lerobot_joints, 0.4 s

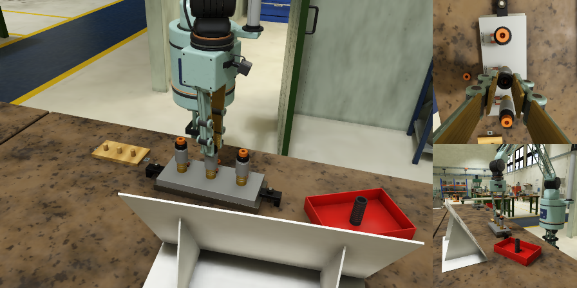R joints -22 44 97 0 39 123, 780 307 144, 0 0 -100, 98 -18 0, 27. Torso joints 222. Camera 1493 550 624, -80 -26 -54, -32 95 1
{"j1.pos": -22.2, "j2.pos": 43.6, "j3.pos": 97.4, "j4.pos": 0.2, "j5.pos": 39.1, "j6.pos": 122.6, "grip.pos": 15, "t1.pos": 222.0}

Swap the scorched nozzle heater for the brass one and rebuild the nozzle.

{"j1.pos": -22.1, "j2.pos": 43.7, "j3.pos": 97.4, "j4.pos": 0.3, "j5.pos": 38.9, "j6.pos": 155.8, "grip.pos": 0, "t1.pos": 222.0}
